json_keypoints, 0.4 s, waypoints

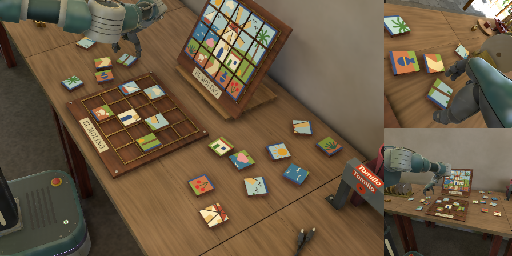R 494 54 883, -1 0 -100, -67 74 1, 72, tips 15 3 125, 24 91 126, 7 90 125, -10 40 66, -22 40 59. Base. Camera 203 -1277 1848, 27 65 -71, 93 -37 1
{"arm": {"points": [495.7, 53.2, 1002.9, 525.3, 19.8, 882.4, 463.2, 87.7, 883.4], "thumb": [14.7, 3.3, 124.6], "index": [24.1, 90.7, 125.9], "middle": [6.8, 90.1, 125.3], "ring": [-9.9, 39.9, 66.0], "little": [-21.6, 39.6, 59.3]}, "base": [0.0, 0.0, 0.000]}

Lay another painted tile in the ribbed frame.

{"arm": {"points": [492.2, 72.4, 986.1, 519.2, 37.3, 865.5, 463.8, 110.6, 866.8], "thumb": [14.8, 3.6, 124.6], "index": [24.0, 91.3, 125.8], "middle": [6.8, 90.3, 125.3], "ring": [-9.9, 39.9, 66.2], "little": [-21.4, 39.4, 58.8]}}
